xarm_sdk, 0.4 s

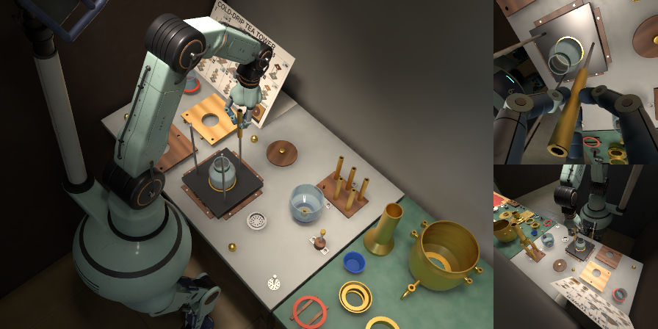R 378 19 997, -24 -2 -97, 55 -83 -12, 11, tips 0 -15 146, 11 6 145, -12 6 146. Base. Camera -330 -695 2256, 40 39 -83, 70 -71 1
arm.set_servo_cartesian([378.2, 18.7, 996.9, -172.7, 12.1, 35.2])
arm.set_gripper_position(66)
arm.move_thumb(0.0, -15.0, 145.9)
arm.move_index(11.0, 6.0, 144.7)
arm.move_middle(-11.8, 5.5, 145.5)
base.move(0.0, 0.0, 0.0)

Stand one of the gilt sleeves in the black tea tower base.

arm.set_servo_cartesian([379.1, 19.5, 958.5, -164.0, 25.5, 37.9])
arm.set_gripper_position(0)
arm.move_thumb(0.0, -3.7, 140.9)
arm.move_index(5.0, -1.1, 141.6)
arm.move_middle(-3.6, -2.2, 140.6)
